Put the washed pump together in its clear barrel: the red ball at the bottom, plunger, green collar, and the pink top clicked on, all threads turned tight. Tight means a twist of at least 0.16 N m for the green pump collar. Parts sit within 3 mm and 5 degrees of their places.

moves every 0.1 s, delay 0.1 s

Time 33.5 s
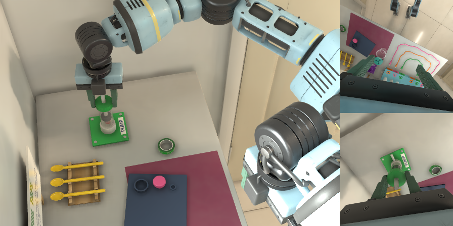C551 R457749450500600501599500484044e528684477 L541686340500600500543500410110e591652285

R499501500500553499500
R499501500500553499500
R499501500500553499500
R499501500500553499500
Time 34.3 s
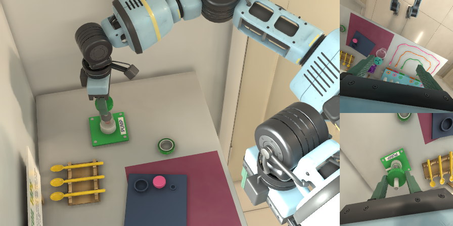C551 R457749450501600501483501401044e528682476 L541686340500600500543500410110e591652285

R498501500500554500500
R499501500500553500500
R499501501501553500500
R499501501501553499500
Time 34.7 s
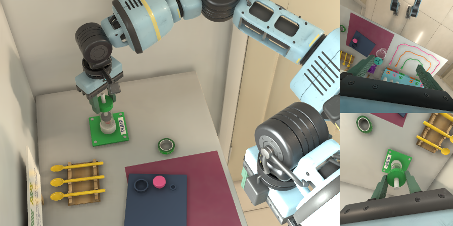C551 R457749450500600501418501443044e528681475 L541687340500600500543500410110e591652285

R499501501500553499500
R499501501501554499500
R499501501501553499500
R499501500501553499500
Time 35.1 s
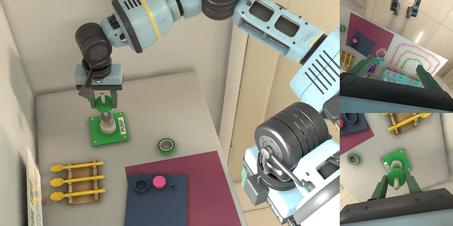C551 R457750450500600501402500518044e528679474 L541686340500600500543500410110e591652285

R500501500501554499500e499499498
R500501500500550499500
R500501500500532499500
hold
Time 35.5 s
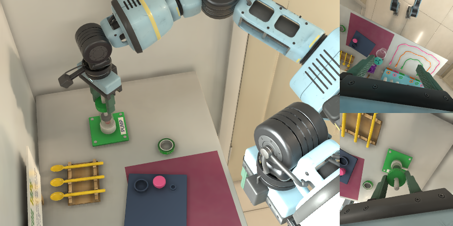C551 R457750450500600501434499575044e528678474 L541687340500600500543500410110e591652285

hold
hold
R500501500499492499510
R500501500499482499500
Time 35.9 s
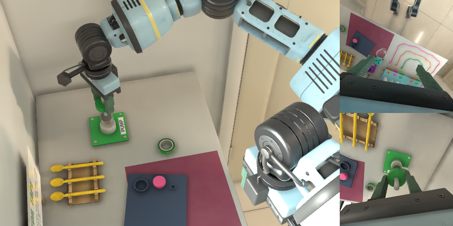C551 R457750450501600501432500573052e528678473 L541686340500600500543500410110e591652285

R500500500500467500500
R500499500500453501500
R500500501499446500500
R500500501499445500500
